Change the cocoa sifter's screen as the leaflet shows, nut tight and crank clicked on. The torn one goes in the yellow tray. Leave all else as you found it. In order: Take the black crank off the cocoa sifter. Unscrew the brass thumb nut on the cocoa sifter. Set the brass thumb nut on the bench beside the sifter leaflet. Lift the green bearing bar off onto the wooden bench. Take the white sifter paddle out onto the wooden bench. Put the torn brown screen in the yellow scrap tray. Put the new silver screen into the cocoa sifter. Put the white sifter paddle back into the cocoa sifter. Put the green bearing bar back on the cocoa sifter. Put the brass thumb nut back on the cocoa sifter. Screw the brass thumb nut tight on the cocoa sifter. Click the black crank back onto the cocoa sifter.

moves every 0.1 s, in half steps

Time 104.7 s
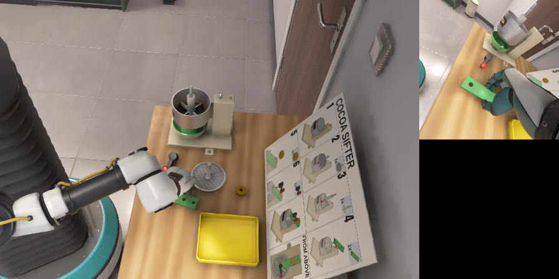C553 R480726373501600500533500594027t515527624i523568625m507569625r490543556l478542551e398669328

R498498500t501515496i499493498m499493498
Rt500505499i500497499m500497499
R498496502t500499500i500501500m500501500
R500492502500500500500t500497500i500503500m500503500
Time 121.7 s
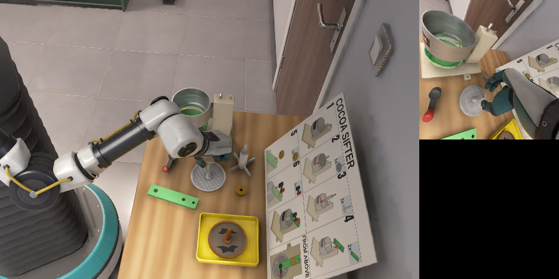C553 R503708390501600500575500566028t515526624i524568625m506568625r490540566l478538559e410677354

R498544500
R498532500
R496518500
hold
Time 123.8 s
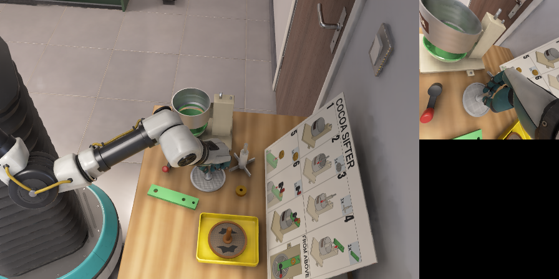C553 R503716390501600500575500566003t515536624i524555625m506551624r490540564l479539558e408678355

R498472502i498491497m499494497r500500497l501500497
R498448502t501514495i498490496m500496498r500500497
R498426502t501509497m500501501l500500498
R497408506t501506498i498490496m500502502r500500497l500500498
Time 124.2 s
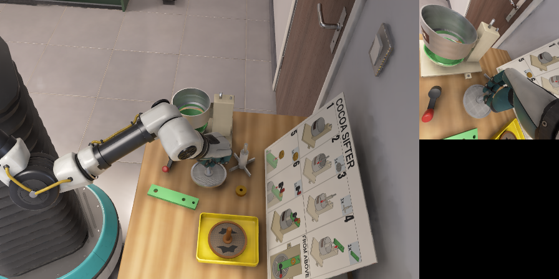C553 R503708390501600500575500566000t515538623i524556626m506548623r490540561l479539555e410676354

R493394513t502508497m500501501l500501498
R491390525t503510497i497489496r500501497l500501498
R486390538t503512496m500499500
R482402554r500501498l500501499
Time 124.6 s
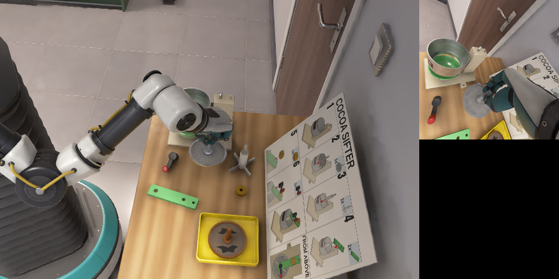C553 R502687394501600500575499566000t515538623i525556626m506548623r490541558l479540552e416673355

R478414569t503512496i497487495r500501498l500501499
R474426584m500499500
R471440594t503513496i496487495r499501499l500501499
R467460600500500500500
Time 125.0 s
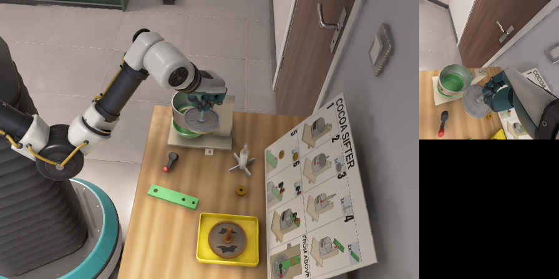C553 R497672409501600500576499566000t514538623i525555626m506548624r490542556l478542551e420673373

R466480605
R469502594
R476526571
R483538544i497485494r500501500
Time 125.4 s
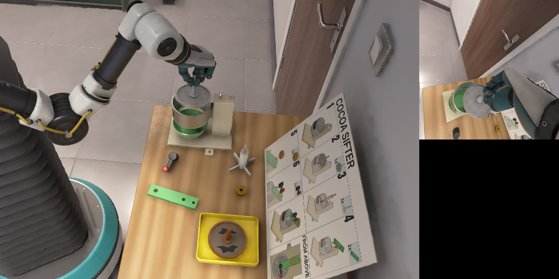C553 R491673428501600500576499565000t514538623i524556626m505548624r489542556l478542551e415675396

R490542521
R495530507
hold
hold
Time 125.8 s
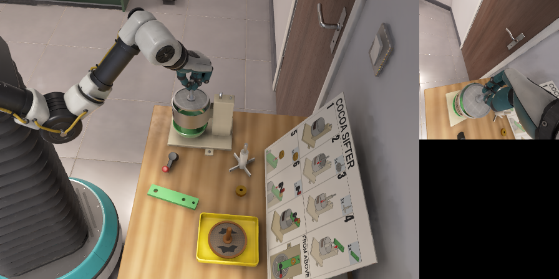C553 R490679430501600500576499565000t514538623i526554626m506548624r490543556l478542551e411677398

Rt503514495i496491496m500495497
hold
R498498500502500498500
R498502496511500495500i497488496m500497499
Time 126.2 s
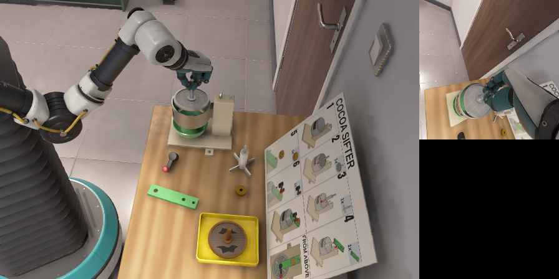C553 R490679430501600500576499566000t514539623i524556626m506547623r490543556l478542551e411677397

R495508495517500492500
R493512495515500494500
R494516499
R496522502
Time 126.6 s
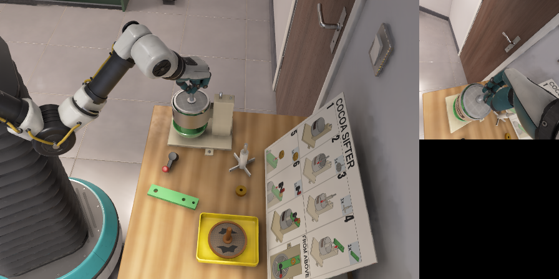C553 R490682430505599509575490565000t514539623i525556626m506546623r490543556l478542551e407681391

R498526504
R498532502
R498534500
R498532498
